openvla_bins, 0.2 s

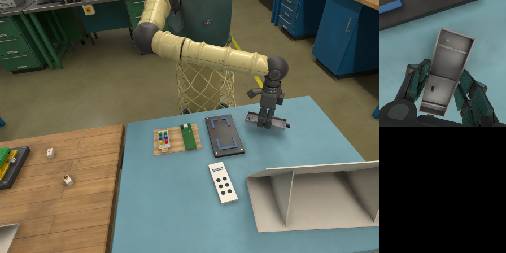R 314 -31 937, 10 72 69, 43 -65 63, 56. Base. Camera 713, -10 -72 -69

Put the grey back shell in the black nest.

111 134 126 122 82 83 104 128 128 128
